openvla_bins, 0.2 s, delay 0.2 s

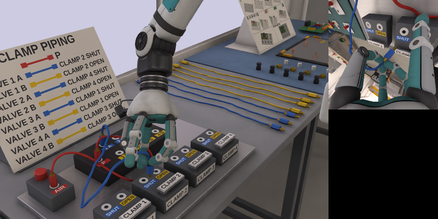R -27 110 750, -3 98 -20, 100 2 -7, 2, tips 0 -12 134, 99 -32 140, 6 6 133, -5 4 135, -89 -29 145. Base. Camera 558, -1 -89 -45

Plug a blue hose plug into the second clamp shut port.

126 131 131 128 128 128 0 128 128 128 128 128 128 128 128 128 128 128 128 128 128 128 128 128 128
